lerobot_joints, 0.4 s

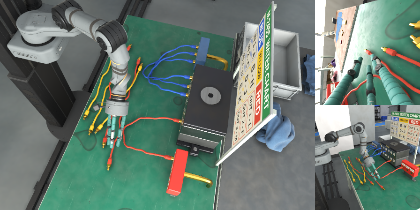R joints -15 44 67 118 70 -67 -127, 495 -341 63, 9 -81 -58, -89 20 -41, 33. Torso joints 832. Base. Camera 717 -647 1081, -6 48 -88, 97 23 6
{"j1.pos": -15.4, "j2.pos": 44.5, "j3.pos": 66.9, "j4.pos": 117.7, "j5.pos": 70.4, "j6.pos": -67.3, "j7.pos": -126.7, "grip.pos": 26, "t1.pos": 831.5, "forward.pos": 0.0, "left.pos": 0.0, "turn_left.pos": 0.0}

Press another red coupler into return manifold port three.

{"j1.pos": -12.1, "j2.pos": 44.0, "j3.pos": 68.6, "j4.pos": 114.7, "j5.pos": 68.2, "j6.pos": -66.4, "j7.pos": -128.4, "grip.pos": 26, "t1.pos": 831.5, "forward.pos": 0.0, "left.pos": 0.0, "turn_left.pos": 0.0}
